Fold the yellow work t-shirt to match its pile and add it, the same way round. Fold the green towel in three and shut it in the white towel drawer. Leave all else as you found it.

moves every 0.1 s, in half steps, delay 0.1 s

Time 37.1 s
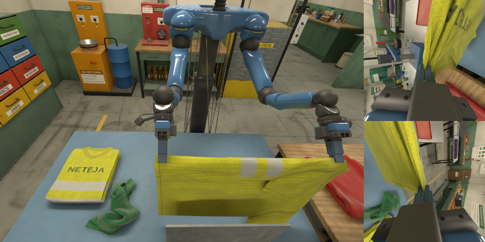C541 R492620337503561421502421439005e497624451 L645620343503561421498579561006e629623456

R497544564504500500500 L497542562502500500500
R497542562504500500500 L497542562504500500500
R497540560504500502500 L499542562
R499542556504500502500 L499542558504500502500
R498542554504500500500 L498542554504500502500
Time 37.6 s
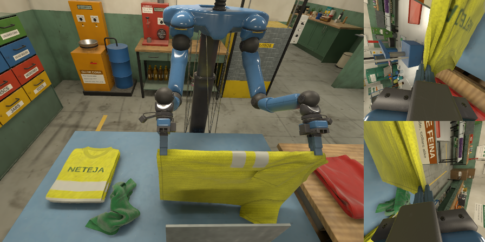C541 R491631354503563423503423437005e498640463 L644632360503563423498577563006e628639468

R498542550506500500500 L500542550506500500500
R498544548506500500500 L500544548508500499500
R496544548506500500500 L498544548508500499500
R496544548508500501500 L498544548506500500500
R498542548508500501500 L498542548506500501500
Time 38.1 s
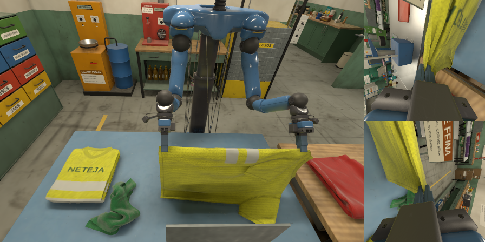C541 R491644368503567426502426433005e498651475 L644644373503568426498574568006e627650479

R498542548508500499500 L498542548508500501500
R498544548508500499500 L500542548508500499500
R498544548508500501500 L500544548508500499500
R498544548506500501500 L498544548508500499500
R498542548506500501500 L498542548506500500500
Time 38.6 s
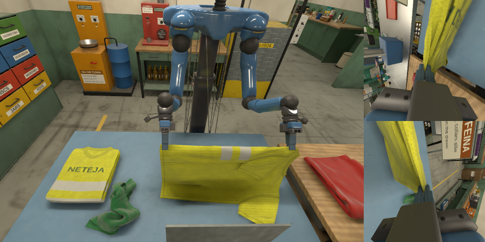C541 R490656382503573431503431427005e499658486 L643656387502573431498569573006e625657490

R498542548508500499500 L500542548506500501500
R498542548508500499500 L500542548508500501500
R498542546506500501500 L498542546508500499500
R498544546506500501500 L498542546506498500500
R498542546508500499500 L500542546506498500500
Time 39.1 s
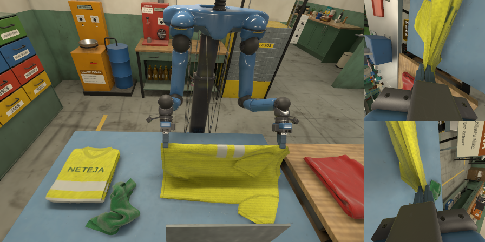C541 R490668395503577436503436423005e500664499 L643668400502577436497564577006e622663502

R498542546508500499500 L500542546508500501500
R498540546508500501500 L498540544508500501500
R498542544508500501500 L498540544508500499500
R498542544508502499500 L500542546508500499500
R498542544508502499500 L500542546508500499500
